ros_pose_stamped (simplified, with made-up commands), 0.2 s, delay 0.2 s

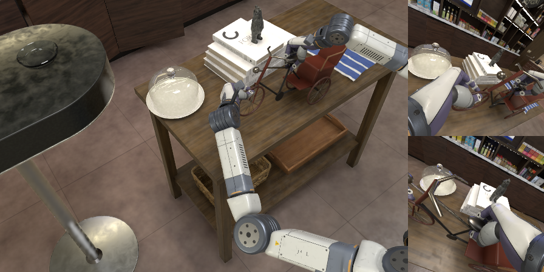R 749 -123 206, 6 25 -97, 100 -2 5, 0, tips 17 35 124, 24 52 125, 5 45 120, -12 48 122, -28 50 110. L 745 66 204, 1 -89 -45, -100 -1 0, 0, tips 15 -38 125, 16 -56 126, 6 -45 64, -10 -42 58, -22 -41 53. Base. Camera 68 659 1064, 55 -33 -77, -58 -81 -7
right_pose: {position: {x: 0.7489, y: -0.1230, z: 0.2057}, orientation: {x: -0.707, y: -0.695, z: -0.109, w: 0.069}}
right_gripper: {position: 0.0000}
right_thumb: {thumb_x: 0.0175, thumb_y: 0.0350, thumb_z: 0.1236}
right_index: {index_x: 0.0243, index_y: 0.0517, index_z: 0.1251}
right_middle: {middle_x: 0.0046, middle_y: 0.0451, middle_z: 0.1201}
right_ring: {ring_x: -0.0123, ring_y: 0.0480, ring_z: 0.1219}
right_little: {little_x: -0.0280, little_y: 0.0501, little_z: 0.1095}
left_pose: {position: {x: 0.7455, y: 0.0655, z: 0.2038}, orientation: {x: 0.604, y: -0.600, z: 0.372, w: 0.370}}
left_gripper: {position: 0.0000}
left_thumb: {thumb_x: 0.0149, thumb_y: -0.0381, thumb_z: 0.1246}
left_index: {index_x: 0.0165, index_y: -0.0557, index_z: 0.1257}
left_middle: {middle_x: 0.0065, middle_y: -0.0450, middle_z: 0.0643}
left_ring: {ring_x: -0.0098, ring_y: -0.0416, ring_z: 0.0579}
left_little: {little_x: -0.0217, little_y: -0.0407, little_z: 0.0527}
base: {forward: 0.0000, left: 0.0000, turn_left: 0.000}

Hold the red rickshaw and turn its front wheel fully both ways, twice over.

right_pose: {position: {x: 0.7498, y: -0.1234, z: 0.2051}, orientation: {x: -0.706, y: -0.697, z: -0.114, w: 0.063}}
right_thumb: {thumb_x: 0.0176, thumb_y: 0.0601, thumb_z: 0.1136}
right_index: {index_x: 0.0194, index_y: 0.0356, index_z: 0.1180}
right_middle: {middle_x: 0.0046, middle_y: 0.0451, middle_z: 0.1192}
right_ring: {ring_x: -0.0124, ring_y: 0.0479, ring_z: 0.1219}
left_pose: {position: {x: 0.7458, y: 0.0645, z: 0.2037}, orientation: {x: 0.604, y: -0.600, z: 0.372, w: 0.371}}
left_thumb: {thumb_x: 0.0148, thumb_y: -0.0359, thumb_z: 0.1246}
left_index: {index_x: 0.0161, index_y: -0.0578, index_z: 0.1257}
left_middle: {middle_x: 0.0065, middle_y: -0.0450, middle_z: 0.0641}
left_ring: {ring_x: -0.0099, ring_y: -0.0412, ring_z: 0.0580}
left_little: {little_x: -0.0211, little_y: -0.0403, little_z: 0.0530}
